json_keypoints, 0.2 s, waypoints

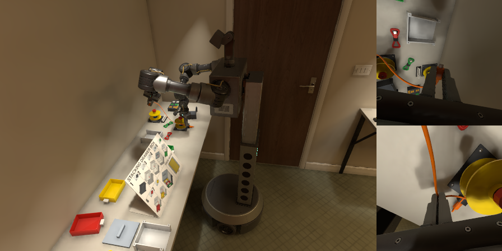R 409 -75 81, 0 -1 -100, 80 -59 0, 1. L 606 101 352, 46 -20 -87, 89 6 46, 13. Base. Camera -186 1339 1068, 32 -78 -54, -94 -33 -8
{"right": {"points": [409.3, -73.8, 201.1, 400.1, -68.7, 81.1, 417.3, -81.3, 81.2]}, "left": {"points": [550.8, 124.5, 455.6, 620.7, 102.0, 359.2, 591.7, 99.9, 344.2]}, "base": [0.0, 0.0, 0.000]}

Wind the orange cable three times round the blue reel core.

{"right": {"points": [459.8, -58.9, 199.0, 452.5, -53.6, 78.9, 468.7, -65.3, 79.1]}, "left": {"points": [573.7, 138.6, 477.9, 639.0, 116.2, 379.2, 621.2, 114.9, 369.8]}}
